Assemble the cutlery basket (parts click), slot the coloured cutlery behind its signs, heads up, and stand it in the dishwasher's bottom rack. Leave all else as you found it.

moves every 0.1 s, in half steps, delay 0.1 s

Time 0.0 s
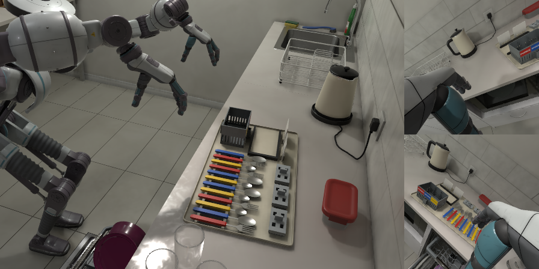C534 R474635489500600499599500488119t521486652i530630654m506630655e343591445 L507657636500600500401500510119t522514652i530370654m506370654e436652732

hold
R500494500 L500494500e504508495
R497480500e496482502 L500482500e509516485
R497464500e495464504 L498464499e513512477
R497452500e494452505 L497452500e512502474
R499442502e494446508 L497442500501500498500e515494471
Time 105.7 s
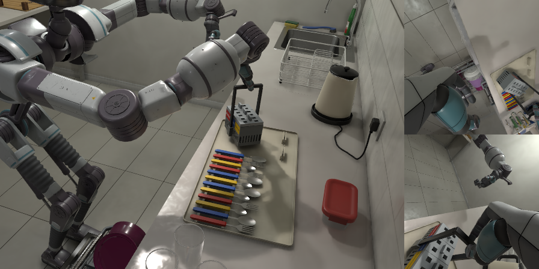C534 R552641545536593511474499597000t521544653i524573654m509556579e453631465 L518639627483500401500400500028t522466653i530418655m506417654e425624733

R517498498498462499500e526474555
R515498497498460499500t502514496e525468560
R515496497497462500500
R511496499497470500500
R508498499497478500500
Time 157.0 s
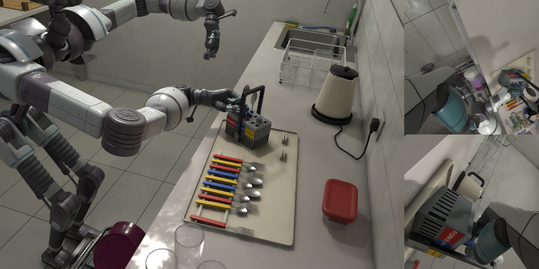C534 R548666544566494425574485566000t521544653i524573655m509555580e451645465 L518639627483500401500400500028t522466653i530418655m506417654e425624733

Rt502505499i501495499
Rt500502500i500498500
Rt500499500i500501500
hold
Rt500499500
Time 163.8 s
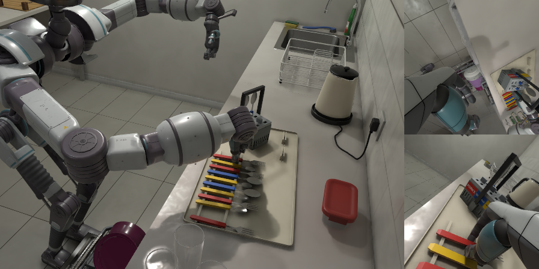C534 R543694503501600502538498593000t521543653i524571655m509554589e431648439 L518639627483500401500400500028t522466653i530418655m506417654e425624733

R502502501m500500496
R502500501
R502488501t502510498i502491498m500500496
R500470503t501509498i501492498m500500496
R494450511495504491500t501508498e489472484
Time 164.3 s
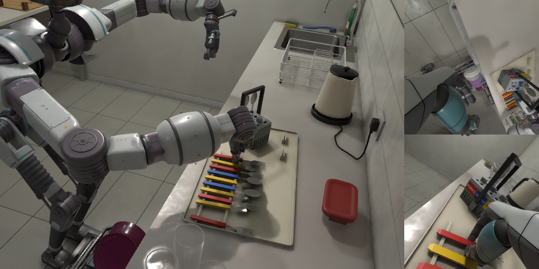C534 R543693503501600502538498593000t521543653i524572655m509554584e432647439 L518639627483500401500400500028t522466653i530418655m506417654e425624733

R489438521488506483500i501492497m500501497e484456475
R481432531484508475500
R478438536482508471500m500501499
R475440539482510468500i501493498
R472442539480510470500
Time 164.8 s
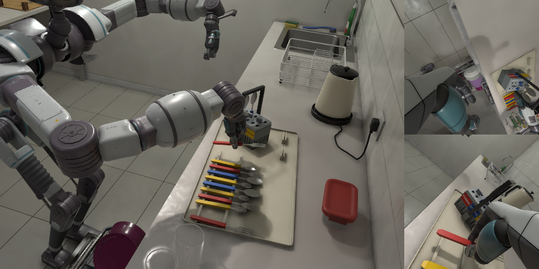C534 R541678509517598491543501590000t521543653i524572655m509555580e427638433 L518639627483500401500400500028t522466653i530418655m506417654e425624733

R470442540480510470500
R468442541480508470500t501507498e485454486
R470446542482508468500m500500501
R473446545482510468500
R479450547480510470500
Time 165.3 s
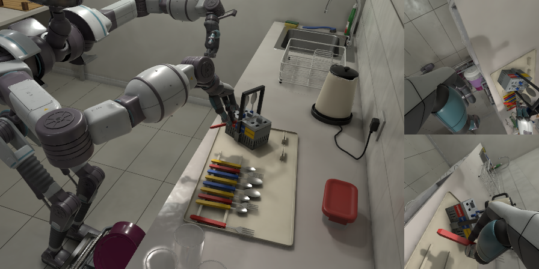C534 R535662518542586471551503586000t521544653i524572655m509555580e423627429 L518639627483500401500400500028t522466653i530418655m506417654e425625733

R487450553479510469500
R498454559479510469500
R506458560479510469500
R520462563479510469500e555474560
R530466566479510469500e561472572
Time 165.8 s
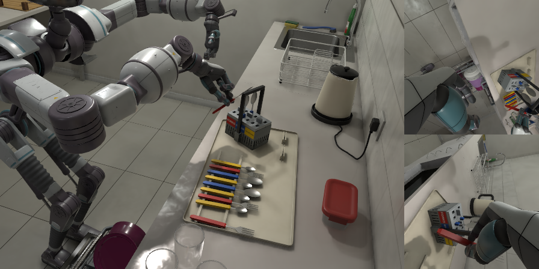C534 R533648532560564452560503580000t521544653i524572655m509555580e431620437 L518639627483500401500400500028t522466653i530418655m506417654e425625733

R540472569479510469500
R547482567479510469500
R550492563479510469500
R550502556479510469500e554504587
R545514550477510467500e546508578
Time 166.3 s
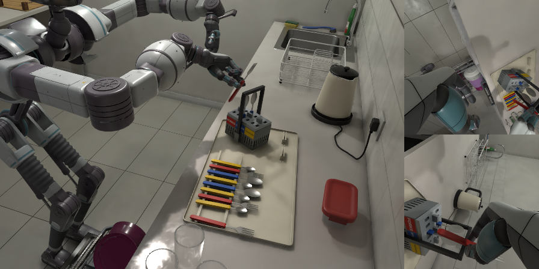C534 R544640548569535437568499574000t521544653i524572655m509555580e447617457 L518639627483500401500400500028t522466653i530418655m506417654e425624733

R540524540477510467500e539514573
R530540530479510469500
R521546521479510469500
R512546514482508474500
R505536506486506479500
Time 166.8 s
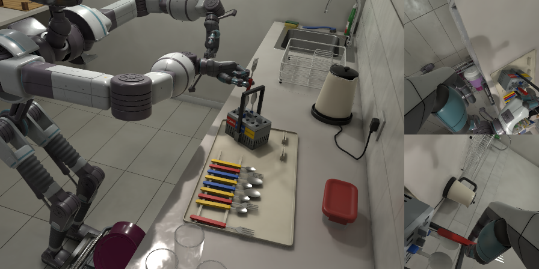C534 R553646558568503427573492568000t521544653i524572655m509555580e457622475 L518639627483500401500400500028t522466653i530418655m506417654e425624733

R502520501
hold
R500498500
hold
hold
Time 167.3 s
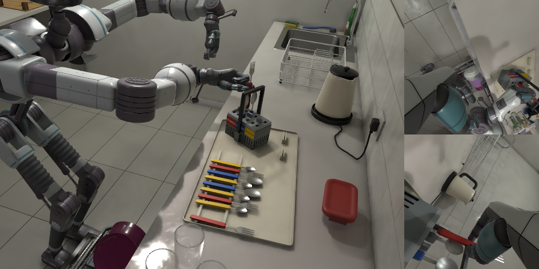C534 R553650559566492425574489566000t521544653i524572655m509555580e459626479 L518639627483500401500400500028t522466653i530418655m506417654e425624733

Rt502506499
hold
R499500502
hold
hold
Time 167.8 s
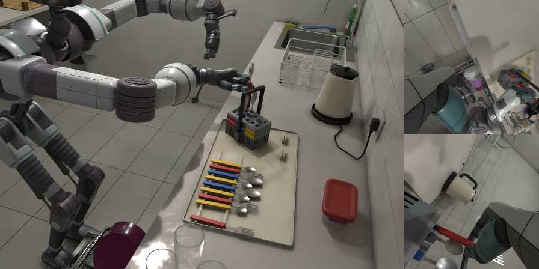C534 R553650559566492425574489566000t522543654i524572655m509555580e459626479 L518639627483500401500400500028t522466653i530418655m506417654e425624733

hold
R500502500495500504500e502488507
R499504502492502507500
R497508500494502508500
R498514499495500506500
R501524496
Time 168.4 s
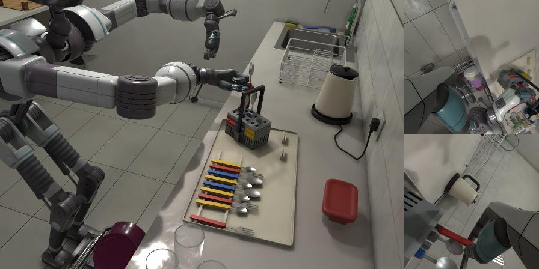C534 R553651559566491425575494566000t522543654i524572655m509555580e459624480 L518639627483500401500400500028t522466653i530418655m506417654e425624733

R501536496502500501500
R502550494504500501500e500528500
R502554494504500501500e500530500
R502548494503500500500e500528500
R501538496503500500500e500522500
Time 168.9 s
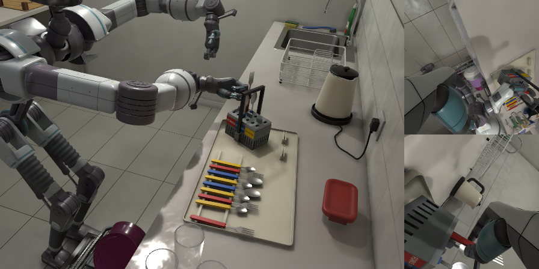C534 R553660558566493425575495566000t522543654i524572655m509555580e459630480 L518639627483500401500400500028t522466653i530418655m506417654e425624733

R500518497
hold
hold
hold
Rt500504499i500496499
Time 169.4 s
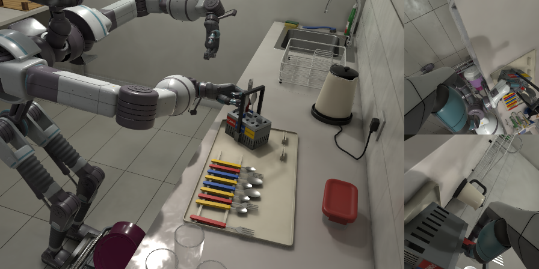C534 R553666557566494425575494566000t522543654i524572655m509555580e459633480 L518639627483500401500400500028t522466653i530418655m506417654e425624733

Rt499500500i500499500
Rt500499500i500501500
hold
Rt501499500i500501500
Rt501499500i500501500
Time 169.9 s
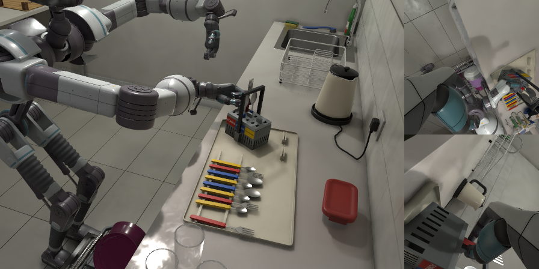C534 R553666557566494425575494566002t522541654i524573656m509555581e459633480 L518639627483500401500400500028t522466653i530418655m506417654e425624733

Rt500495500i499505500m500500501
Rt500495499m500498504
Rt499496499i499503499m500498506
Rt500500499i500501499m500497506
Rt500502500m500501507
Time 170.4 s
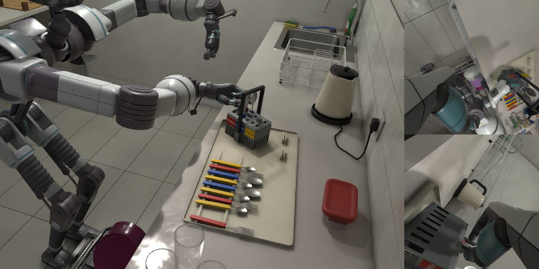C534 R553666557566494425575494566008t522537653i523578655m509553584e459633480 L518639627483500401500400500028t522466653i530418655m506417654e425624733

Rt500502500
R496498505503500502500m500502505
R489496511508500506500i500499500
R478490516513498513500
R469486511517496521500
